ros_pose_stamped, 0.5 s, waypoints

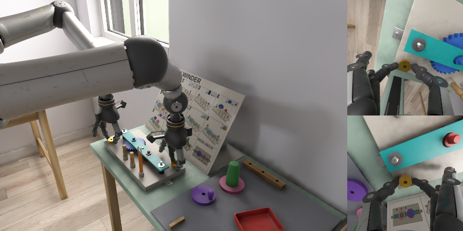R 596 -130 839, 0 0 -100, 15 99 0, 27, tips 0 -23 145, 23 88 140, 0 22 146, -23 79 145. L 454 134 841, 0 0 -100, 36 -93 0, 27, tips 0 23 144, 23 -78 144, 0 -22 146, -23 -78 144. Base. Camera 214 -770 1422, 45 76 -47, 86 -51 -1
right_pose: {position: {x: 0.5955, y: -0.1303, z: 0.8395}, orientation: {x: -0.076, y: -0.997, z: -0.002, w: 0.001}}
right_gripper: {position: 0.0273}
right_thumb: {thumb_x: 0.0000, thumb_y: -0.0228, thumb_z: 0.1448}
right_index: {index_x: 0.0230, index_y: 0.0883, index_z: 0.1405}
right_middle: {middle_x: 0.0000, middle_y: 0.0221, middle_z: 0.1465}
right_ring: {ring_x: -0.0230, ring_y: 0.0786, ring_z: 0.1449}
left_pose: {position: {x: 0.4543, y: 0.1336, z: 0.8411}, orientation: {x: -0.983, y: -0.185, z: 0.001, w: 0.000}}
left_gripper: {position: 0.0272}
left_thumb: {thumb_x: 0.0000, thumb_y: 0.0226, thumb_z: 0.1443}
left_index: {index_x: 0.0230, index_y: -0.0783, index_z: 0.1444}
left_middle: {middle_x: 0.0000, middle_y: -0.0223, middle_z: 0.1462}
left_ring: {ring_x: -0.0230, ring_y: -0.0783, ring_z: 0.1444}
base: {forward: 0.0000, left: 0.0000, turn_left: 0.000}

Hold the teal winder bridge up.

right_pose: {position: {x: 0.5934, y: -0.1361, z: 0.8856}, orientation: {x: -0.076, y: -0.997, z: -0.002, w: 0.001}}
right_gripper: {position: 0.0444}
right_thumb: {thumb_x: 0.0000, thumb_y: -0.0318, thumb_z: 0.1448}
right_index: {index_x: 0.0230, index_y: 0.0966, index_z: 0.1347}
right_middle: {middle_x: 0.0000, middle_y: 0.0301, middle_z: 0.1465}
right_ring: {ring_x: -0.0230, ring_y: 0.1000, ring_z: 0.1309}
left_pose: {position: {x: 0.4585, y: 0.1288, z: 0.8862}, orientation: {x: -0.983, y: -0.185, z: 0.001, w: 0.000}}
left_gripper: {position: 0.0436}
left_thumb: {thumb_x: 0.0000, thumb_y: 0.0306, thumb_z: 0.1443}
left_index: {index_x: 0.0230, index_y: -0.1009, index_z: 0.1301}
left_middle: {middle_x: 0.0000, middle_y: -0.0303, middle_z: 0.1462}
left_ring: {ring_x: -0.0230, ring_y: -0.1009, ring_z: 0.1301}
base: {forward: 0.0001, left: -0.0001, turn_left: 0.000}
